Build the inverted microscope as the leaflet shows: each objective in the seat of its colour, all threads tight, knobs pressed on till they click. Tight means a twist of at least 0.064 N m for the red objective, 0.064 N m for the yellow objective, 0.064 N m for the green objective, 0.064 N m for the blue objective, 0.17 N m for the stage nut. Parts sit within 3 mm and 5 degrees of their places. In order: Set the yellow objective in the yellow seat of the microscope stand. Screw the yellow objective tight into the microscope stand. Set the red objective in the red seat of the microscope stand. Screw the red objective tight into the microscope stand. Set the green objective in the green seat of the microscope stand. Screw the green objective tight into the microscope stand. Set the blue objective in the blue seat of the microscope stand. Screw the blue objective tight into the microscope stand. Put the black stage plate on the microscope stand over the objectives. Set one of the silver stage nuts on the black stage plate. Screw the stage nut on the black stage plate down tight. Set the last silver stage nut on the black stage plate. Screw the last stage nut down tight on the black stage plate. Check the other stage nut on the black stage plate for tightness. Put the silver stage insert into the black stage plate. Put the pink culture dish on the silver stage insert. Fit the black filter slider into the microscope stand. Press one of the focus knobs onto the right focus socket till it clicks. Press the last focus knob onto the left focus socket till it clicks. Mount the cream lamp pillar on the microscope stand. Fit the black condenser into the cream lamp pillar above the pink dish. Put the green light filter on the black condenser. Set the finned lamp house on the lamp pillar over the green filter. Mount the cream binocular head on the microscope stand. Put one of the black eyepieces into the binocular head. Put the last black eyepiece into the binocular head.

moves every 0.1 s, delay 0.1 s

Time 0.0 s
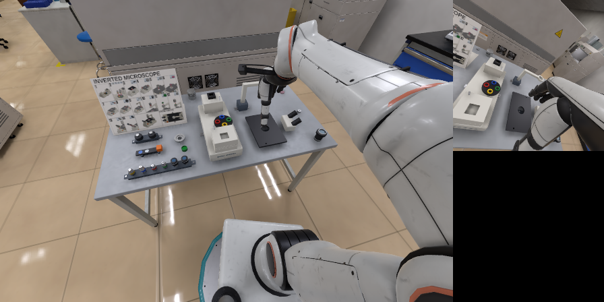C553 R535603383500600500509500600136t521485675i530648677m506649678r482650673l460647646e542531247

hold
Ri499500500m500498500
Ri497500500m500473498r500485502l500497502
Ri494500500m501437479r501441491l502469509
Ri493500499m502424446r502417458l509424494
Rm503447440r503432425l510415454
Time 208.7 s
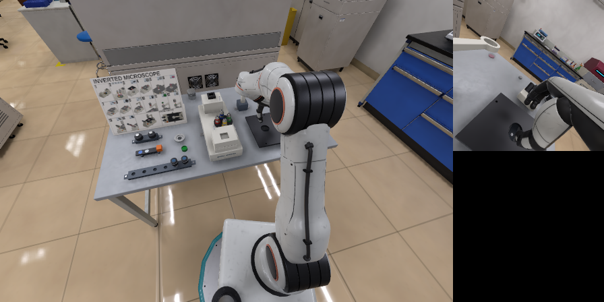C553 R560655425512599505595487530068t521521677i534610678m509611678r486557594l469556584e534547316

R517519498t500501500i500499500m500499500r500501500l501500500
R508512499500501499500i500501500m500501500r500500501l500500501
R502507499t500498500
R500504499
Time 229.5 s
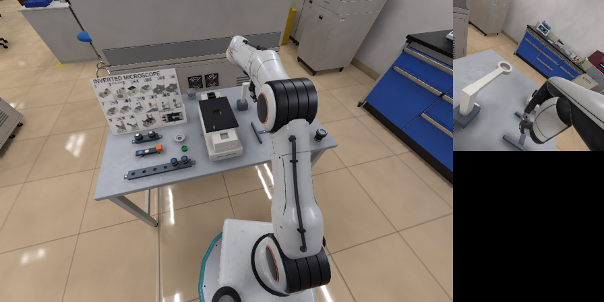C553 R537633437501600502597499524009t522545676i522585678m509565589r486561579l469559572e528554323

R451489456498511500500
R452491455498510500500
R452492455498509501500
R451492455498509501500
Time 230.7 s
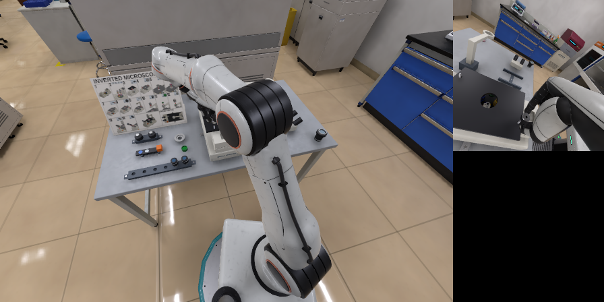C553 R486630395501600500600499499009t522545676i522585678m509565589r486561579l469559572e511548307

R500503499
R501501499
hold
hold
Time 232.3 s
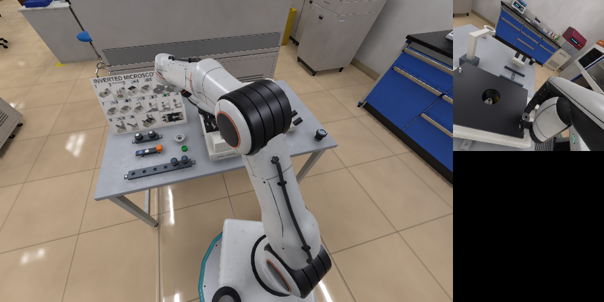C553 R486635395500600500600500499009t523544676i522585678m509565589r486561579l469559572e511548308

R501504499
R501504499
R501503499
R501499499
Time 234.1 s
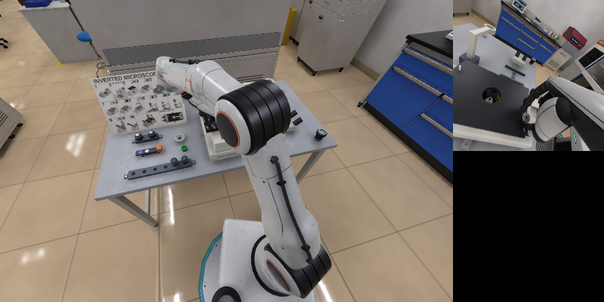C553 R486637395500600500600500499005t505547676i540582678m509563595r486560585l469558577e510548308

Rt504507500i497493499m500500502
Rt505507499i495493498r500500501
Rt505504500i496496499
Rt506503500i497497499
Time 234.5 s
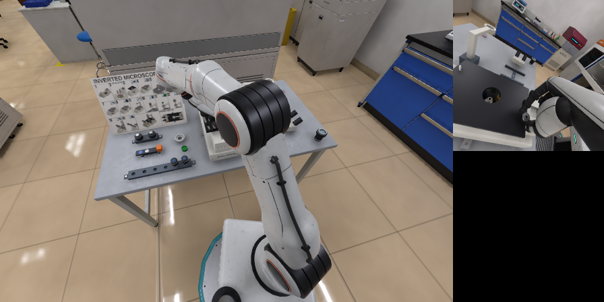C553 R486637395500600500600500499000t506551676i537578678m509563597r486559587l470558579e510548308

Rt507502500i496498499m500500501l500500501
Rt509501499i495499498r500500501
Rt510501498i494499498
Rt511502498i493498498
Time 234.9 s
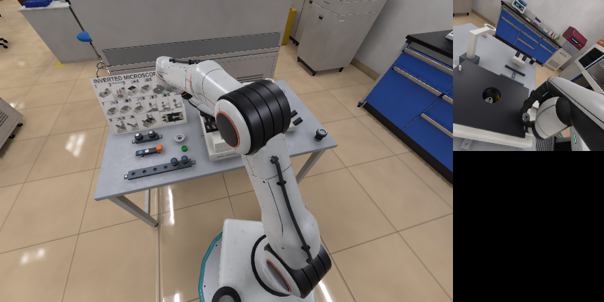C553 R486637395500600500600500499005t511547676i532582678m509563598r486559588l469558580e510548308

Rt510503499i493497499
Rt510505499i494496499
Rt508506499i496495499
Rt504499500i498501500
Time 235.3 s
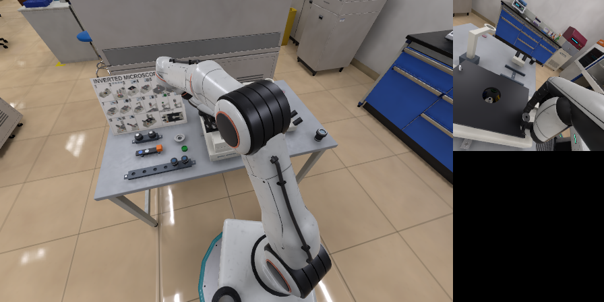C553 R486637395500600500600500499009t520544676i524585678m509563598r486559588l469558580e510548308

Rt502496499i499504499
Rt500496499i500504499
Rt494498500i505502500
Rt488502500i512498500
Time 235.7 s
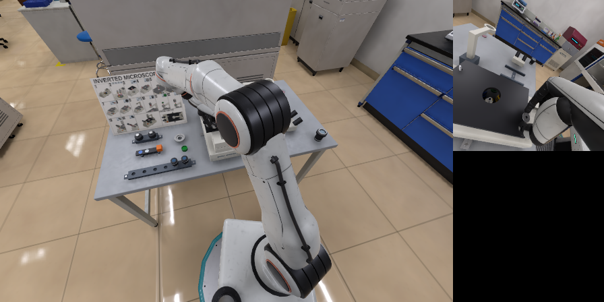C553 R486637395500600500600500499015t521540676i524589678m509564598r486559588l469558580e510548308

Rt484507500i515494500
Rt487508500i512492500
Rt495508500i505493500
Rt502507500i499493499
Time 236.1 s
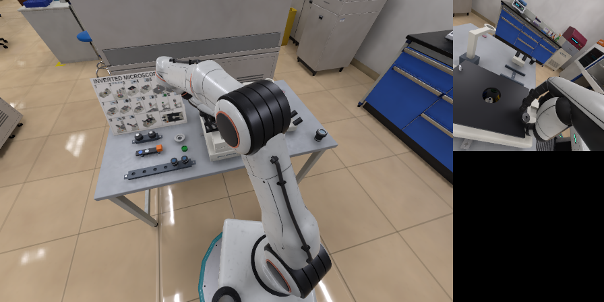C553 R486637395500600500600500499003t504548676i540581678m509564598r486559588l469558580e510548308

Rt505507500i495493499
Rt506505500
Rt506504500i497497499
Rt507503499i497498498
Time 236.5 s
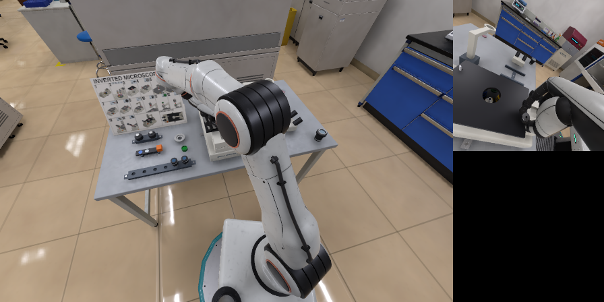C553 R486637395500600500600500499000t506550677i537578678m509564598r486559588l469558580e510548308

Rt508502499i495499498
Rt509501499i494499499
Rt510502499i493498499
Rt511503499i493497499
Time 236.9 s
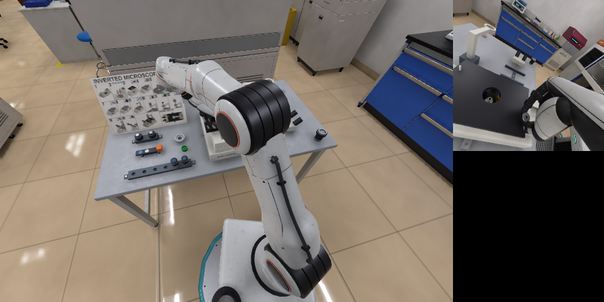C553 R486637395500600500600500499006t512546676i531583678m509564598r486559588l469558580e510548308

Rt511504499i494497498
Ri495496498
Rt505500499i497500499
Rt503498500i499503500
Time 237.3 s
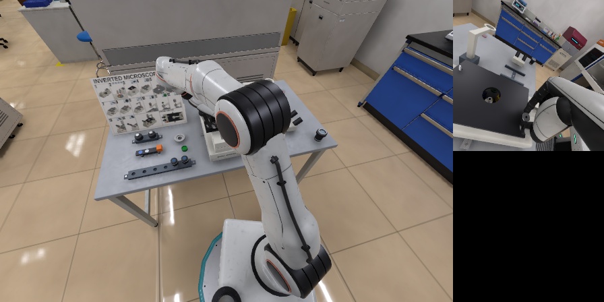C553 R486637395500600500600500499010t521543677i523585678m509564598r486559588l469558580e510548308

Rt502496500i500504500
Rt498497500i503503500
Rt490500500i509500500
Rt484505500i514496500
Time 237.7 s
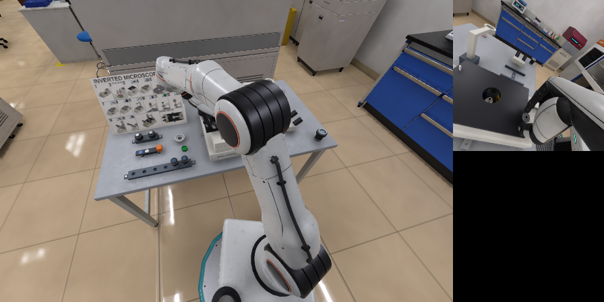C553 R486637395500600500600500499015t519540677i527589678m509564598r486559588l469558580e510548308

Rt485508500i514493500
Rt492508499i508492499
Rt499508499i500493499
Rt504507499i496493499
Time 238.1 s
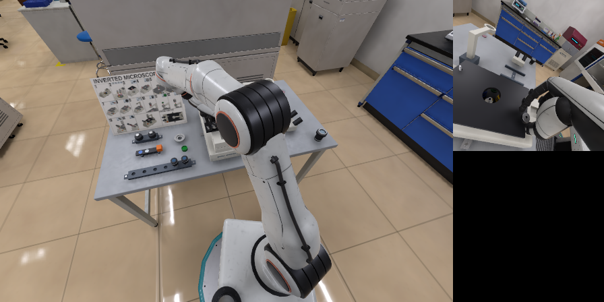C553 R486637395500600500600500499001t505549676i540580677m509564598r486559588l469558580e510548308

Rt505507499i495494499
Rt506504500i497496499
Rt506503500i497497499
Rt508502500i496498499
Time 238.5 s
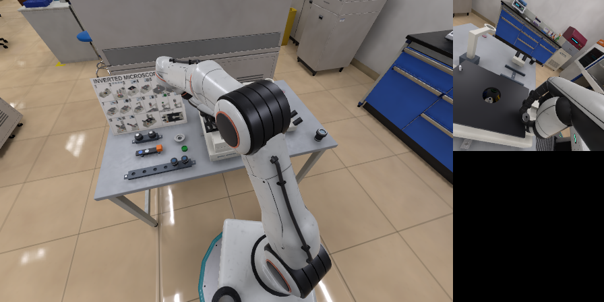C553 R486637395500600500600500499000t507550676i537578678m509564598r486559588l469558580e511548308

Rt509502499i494499498
Rt510502499i493499498
Rt511503499i493498499
Rt511504499i494497499
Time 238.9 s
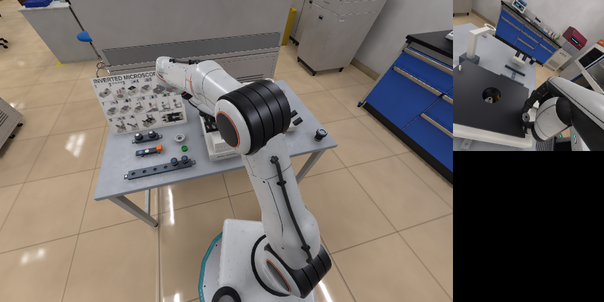C553 R486637395500600500600500499007t514545677i529584678m509564598r486559588l469558580e510548308

Rt510505498i495496498
Ri496495498
Rt504499500i498502500
Rt502496500i499504500
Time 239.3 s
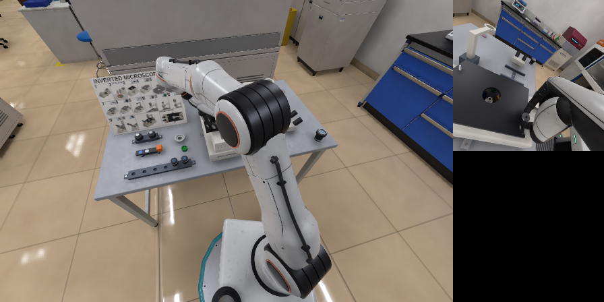C553 R486637395500600500600500499010t522543676i523585678m509564598r486559588l469558580e510548308

Rt500496500i501504500
Rt493498500i506502500
Rt487503500i513498500
Rt484507500i515493500
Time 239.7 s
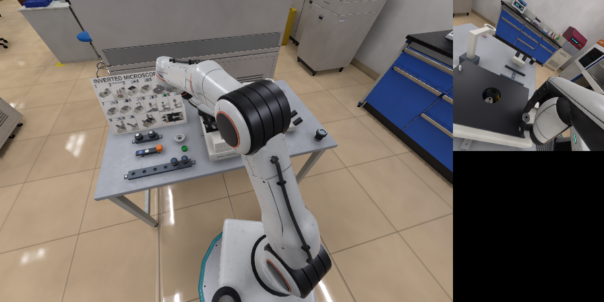C553 R486637395500600500600500499014t515540677i530588678m509564598r486559588l469558580e510548308

Rt489509500i511492500
Rt496508499i503493499
Rt502508499i497493499
Rt505507499i495493498
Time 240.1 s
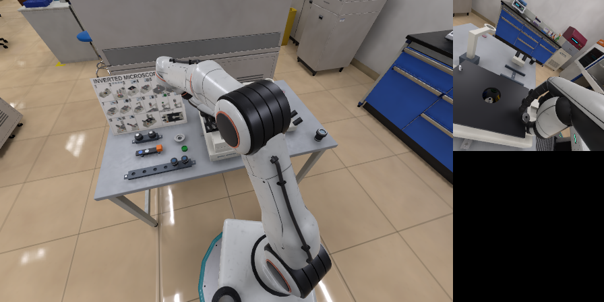C553 R486637395500600500600500499001t505550676i540580678m509564598r486559588l469558580e510548308

Rt506504500i497496499
Rt506503500i497497499
Rt507502500i496498499
Rt508502499i495499499
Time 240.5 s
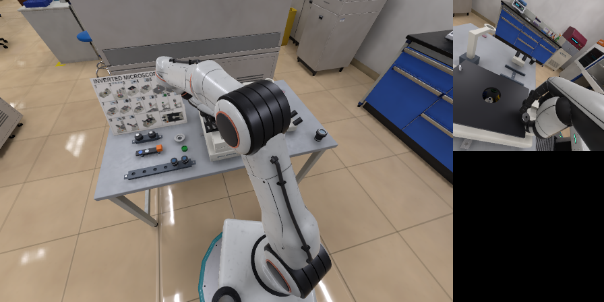C553 R486637395500600500600500499001t507549676i536579678m509564598r486559588l469558580e510548308

Rt510502499i494499499
Rt510502499i493498499
Rt511503499i493497498
Rt510504498i494496498
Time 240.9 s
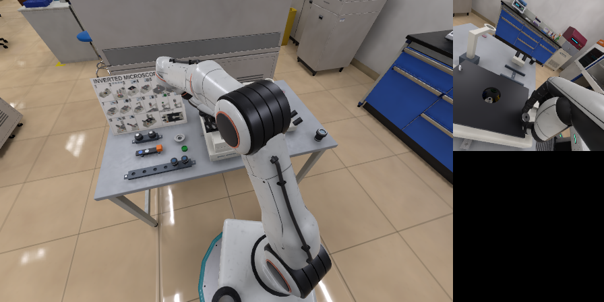C553 R486637395500600500600500499008t515544677i527584678m509564598r486559588l469558580e510548308

Rt509506498i496495498
Rt504500500i497501500
Rt503497500i499504500
Rt501496500i500504500
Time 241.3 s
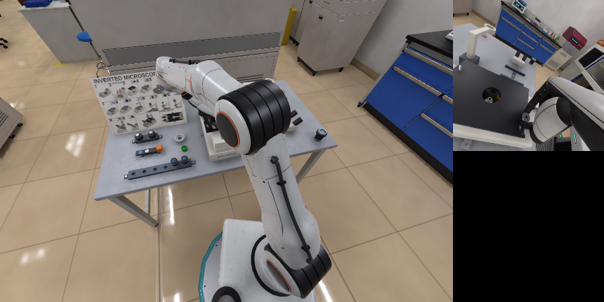C553 R486637395500600500600500499010t521543676i522586678m509564598r486559588l469558580e510548308

Rt496498500i504503500
Rt489501500i510499500
Rt485506500i515495500
Rt486508500i513492500
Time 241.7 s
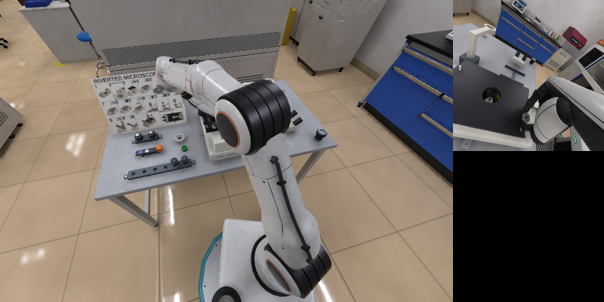C553 R486637395500600500600500499012t511542676i534587678m509564598r486559588l469558580e510548308

Rt493508499i507493499
Rt500507499i499493499
Rt505507500i496493499
Rt506505500i496495499
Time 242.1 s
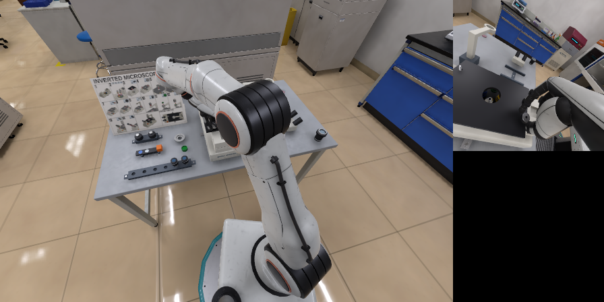C553 R486637395500600500600500499000t506550676i538578678m509564598r486559588l469558580e510548308

Rt506504500i497497499
Rt506503500i496498499
Rt507502499i495498498
Rt509502499i494498498
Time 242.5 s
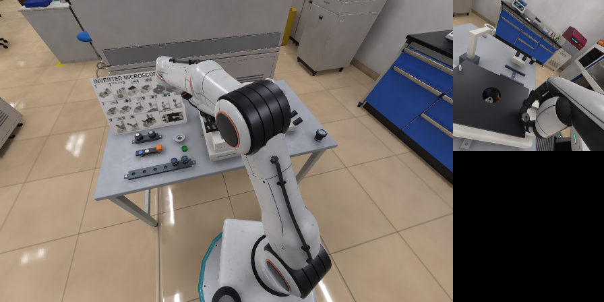C553 R486637395500600500600500499001t507549677i536580678m509564598r486559588l469558580e511548308

Rt511502499i494498499
Rt511503499i493497499
Rt511504499i494497499
Rt510505498i495495498
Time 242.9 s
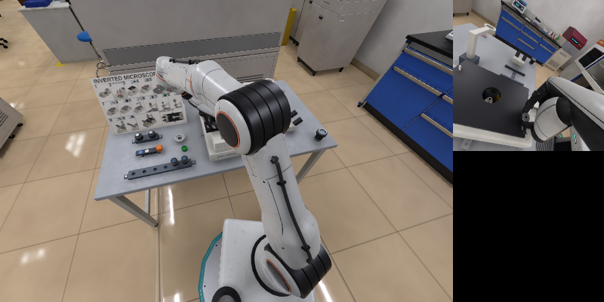C553 R486637395500600500600500499008t517544677i526584679m509564598r486559588l469558580e511548308

Rt506500499i497500499
Rt503498499i498502499
Rt501496500i499504500
Rt499497500i502503500
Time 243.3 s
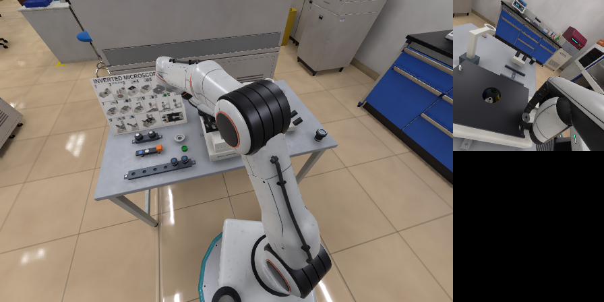C553 R486637395500600500600500499012t522541676i523587678m509564598r486559588l469558580e510548308

Rt492500500i508501500
Rt486504500i514497500
Rt484508500i514493500
Rt490508500i509492500
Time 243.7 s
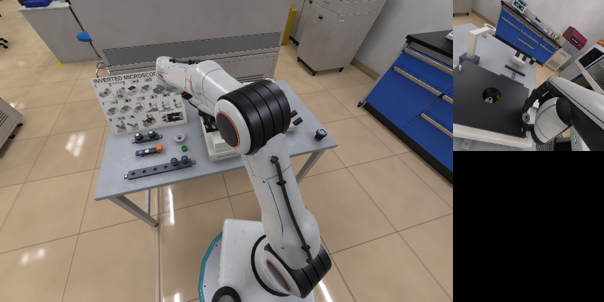C553 R486637395500600500600500499009t508544676i537585678m509564598r486559588l469558580e510548308

Rt498508499i502493499
Rt504507500i497493499
Rt505507500i495494499
Rt505504500i496496499
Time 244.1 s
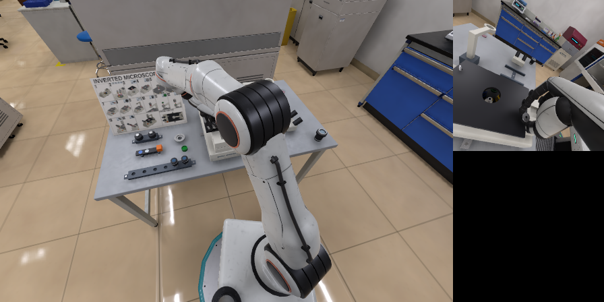C553 R486637395500600500600500499000t506550676i538578678m509564598r486559588l469558580e510548308

Rt506503500i497497499
Rt507502499i496498498
Rt509502499i495499498
Rt510502499i494499499
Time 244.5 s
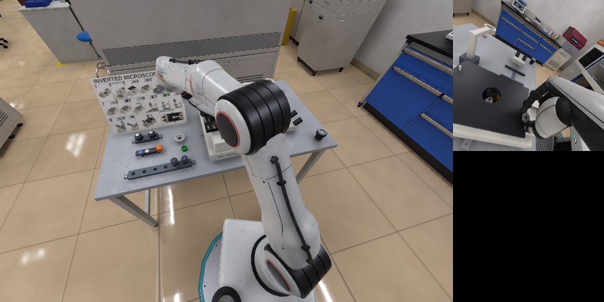C553 R486637395500600500600500499003t509548676i534581678m509564598r486559588l469558580e510548308

Rt511502499i493498499
Rt511503499i493497499
Rt510505498i494496498
Ri496495498
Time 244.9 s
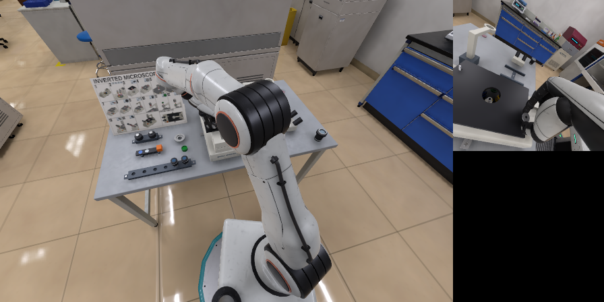C553 R486637395500600500600500499009t519544677i525584678m509564598r486559588l469558580e510548308

Rt504500500i498501500
Rt502497500i499504500
Rt501496500
Rt495498500i505502500
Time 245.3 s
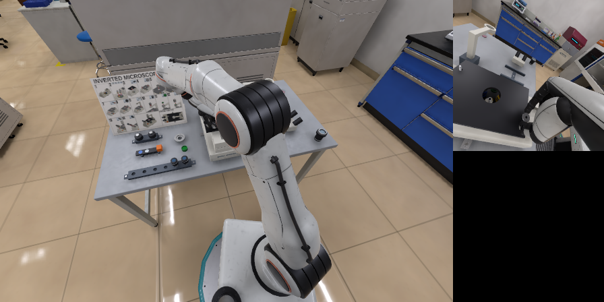C553 R486637395500600500600500499013t522541676i523588678m509564598r486559588l469558580e510548308

Rt488502500i512499500
Rt484506500i515494500
Rt486508500i512493500
Rt495508499i505493499
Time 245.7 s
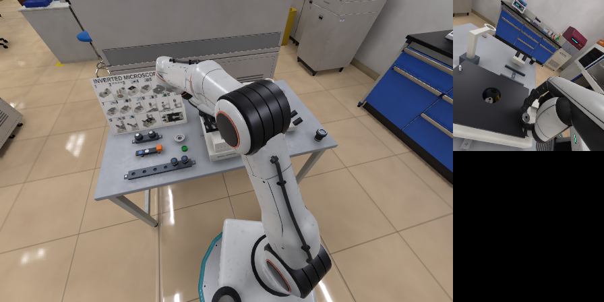C553 R486637395500600500600500499007t506545677i539583678m509564598r486559588l469558580e510548308

Rt502508499i499493499
Rt506507499i496493498
Rt506504500i496495499
hold
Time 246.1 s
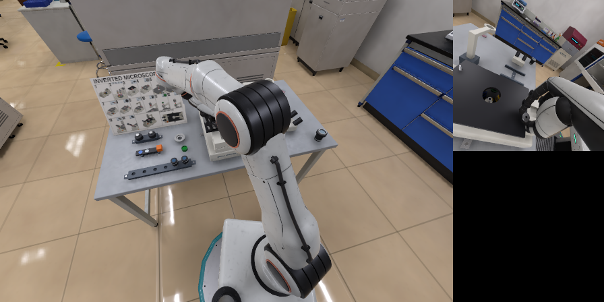C553 R486637395500600500600500499000t506550676i538578678m509564598r486559588l469558580e510548308

Rt507503500i496498499
Rt508502500i495499499
Rt510502499i494499499
Rt510502499i493498499
